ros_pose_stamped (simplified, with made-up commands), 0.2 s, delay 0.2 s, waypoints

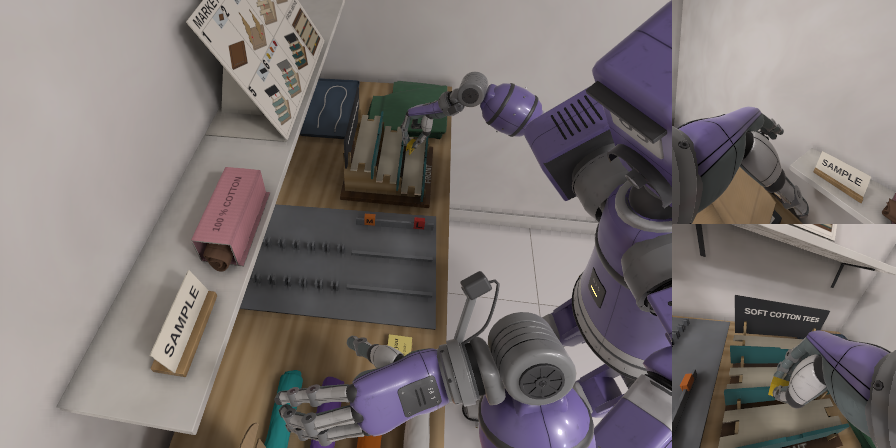R 282 -569 173, 27 20 -94, 74 -67 7, 8, tips 15 34 124, 24 56 125, 6 57 125, -10 42 56. L 551 206 518, 70 -46 -55, -68 -66 -31, 96, tips 15 12 123, 21 -106 124, 4 -106 125, -13 -107 122. Base. Camera 525 405 1026, -1 -63 -77, -100 7 -5
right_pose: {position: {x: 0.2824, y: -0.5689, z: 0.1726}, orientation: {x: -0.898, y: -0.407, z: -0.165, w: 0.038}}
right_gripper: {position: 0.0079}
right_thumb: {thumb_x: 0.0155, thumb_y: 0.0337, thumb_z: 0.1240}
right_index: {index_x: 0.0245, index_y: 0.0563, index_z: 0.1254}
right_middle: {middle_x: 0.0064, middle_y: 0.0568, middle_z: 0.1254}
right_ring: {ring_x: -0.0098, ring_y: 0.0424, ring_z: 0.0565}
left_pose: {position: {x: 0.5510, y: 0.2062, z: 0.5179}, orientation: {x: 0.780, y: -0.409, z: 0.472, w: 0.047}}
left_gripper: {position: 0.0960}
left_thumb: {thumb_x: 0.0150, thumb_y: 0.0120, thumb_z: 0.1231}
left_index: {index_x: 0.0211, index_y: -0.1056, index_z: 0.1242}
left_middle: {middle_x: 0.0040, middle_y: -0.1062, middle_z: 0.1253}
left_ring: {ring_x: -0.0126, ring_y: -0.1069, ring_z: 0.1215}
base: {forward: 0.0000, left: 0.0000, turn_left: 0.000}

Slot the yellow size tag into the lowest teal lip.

right_pose: {position: {x: 0.2410, y: -0.5859, z: 0.1226}, orientation: {x: -0.830, y: -0.534, z: -0.150, w: 0.062}}
right_gripper: {position: 0.0000}
right_thumb: {thumb_x: 0.0171, thumb_y: 0.0503, thumb_z: 0.1191}
right_index: {index_x: 0.0225, index_y: 0.0477, index_z: 0.1223}
right_middle: {middle_x: 0.0059, middle_y: 0.0482, middle_z: 0.1215}
right_ring: {ring_x: -0.0097, ring_y: 0.0416, ring_z: 0.0570}
left_pose: {position: {x: 0.5512, y: 0.2069, z: 0.5175}, orientation: {x: 0.781, y: -0.408, z: 0.471, w: 0.046}}
base: {forward: -0.0001, left: -0.0001, turn_left: 0.000}
